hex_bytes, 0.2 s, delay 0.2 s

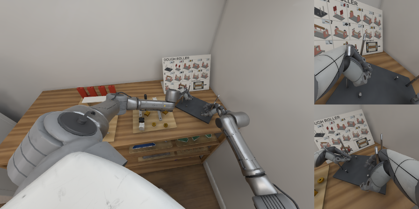R 317 606 499, -62 70 35, 54 5 84, 50, tips 13 18 134, 25 85 135, 6 84 136, -11 84 132. L 257 621 645, 73 68 -1, -5 4 -100, 0, tips 17 -38 129, 24 -48 133, 6 -48 132, -11 -52 131. Base. Head 36 47. Camera 691, 0 73 68, 100 0 0

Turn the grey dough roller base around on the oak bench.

7FC7FA7FE8038088028FB8008008008008008008008008008008008007FF7FC7FE800800800FFF8446A97857BE8C47A67F98607CA800800800800800800800800
